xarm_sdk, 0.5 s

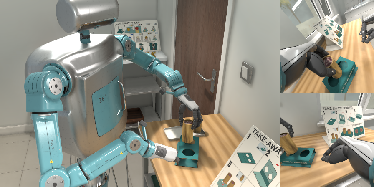R 396 10 118, 1 67 -74, 100 0 0, 0, tips 16 38 125, 17 50 125, 6 44 74. L 402 202 155, 8 -29 -95, -96 22 -15, 42, tips 15 -15 125, 22 -71 125, 4 -72 125. Base. Camera 669 -838 843, -39 80 -45, 90 43 -1
right.set_servo_cartesian([395.7, 9.8, 118.5, 179.6, -42.1, 90.1])
right.set_gripper_position(0)
right.move_thumb(16.1, 38.5, 124.9)
right.move_index(17.4, 50.5, 125.3)
right.move_middle(6.4, 43.5, 73.7)
left.set_servo_cartesian([402.5, 202.5, 155.4, -171.2, -15.1, -105.0])
left.set_gripper_position(371)
left.move_thumb(15.4, -15.0, 124.5)
left.move_index(22.1, -71.3, 125.4)
left.move_middle(4.1, -72.4, 125.1)
base.move(0.0, 0.0, 0.0)

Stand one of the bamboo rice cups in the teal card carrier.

right.set_servo_cartesian([395.6, 9.8, 118.9, 179.6, -42.1, 90.1])
right.move_thumb(15.1, 41.4, 124.0)
right.move_index(17.1, 53.2, 125.2)
right.move_middle(6.5, 43.6, 73.2)
left.set_servo_cartesian([424.5, 152.0, 140.1, -171.2, -15.1, -102.5])
left.set_gripper_position(239)
left.move_thumb(17.5, -44.4, 117.4)
left.move_index(20.7, -52.3, 120.3)
left.move_middle(4.7, -61.0, 121.8)
base.move(0.1, 0.0, 0.0)
